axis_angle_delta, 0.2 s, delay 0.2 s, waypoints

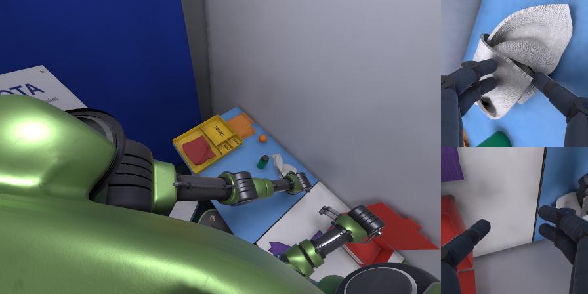R 362 -426 146, 29 18 -94, 39 88 29, 55, tips 0 -37 145, 12 35 146, -12 36 146. L 526 -249 46, 68 -6 -73, -73 -8 -67, 39, tips 0 28 145, 12 -27 147, -12 -28 147. Base. Camera 93 25 933, 45 21 -87, 42 -91 0

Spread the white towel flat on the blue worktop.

right position: 0.0 0.0 0.0; rotation: -0.17 -0.45 -0.87 0.4; gripper: 5.5; thumb: 0.0 -0.1 0.0; index: 0.0 0.0 0.0; middle: 0.0 0.0 0.0
left position: 0.4 0.1 0.0; gripper: 3.0; thumb: 0.0 -0.5 0.0; index: 0.0 0.5 0.0; middle: 0.0 0.5 0.0
base: 0.0 0.0 0.0
